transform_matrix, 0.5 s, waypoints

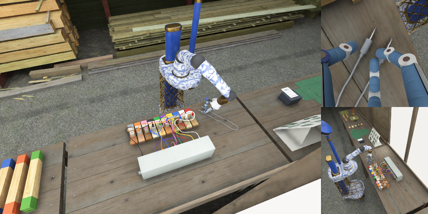R 467 64 49, -38 -33 -86, -58 81 -5, 26, tips 0 -39 146, 10 5 146, -10 6 146. Base. Camera 1155 -526 1092, -61 18 -77, 31 95 -3
matrix: -0.716 -0.583 -0.384 0.467 -0.481 0.811 -0.333 0.064 0.505 -0.053 -0.861 0.049; gripper: 0.026; thumb: 0.000 -0.039 0.146; index: 0.010 0.005 0.146; middle: -0.010 0.006 0.146
base: 0.000 0.000 0.000

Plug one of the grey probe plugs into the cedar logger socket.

matrix: -0.730 -0.559 -0.394 0.467 -0.464 0.828 -0.314 0.057 0.502 -0.046 -0.864 0.017; gripper: 0.012; thumb: 0.000 -0.032 0.146; index: 0.004 0.003 0.147; middle: -0.004 0.003 0.146
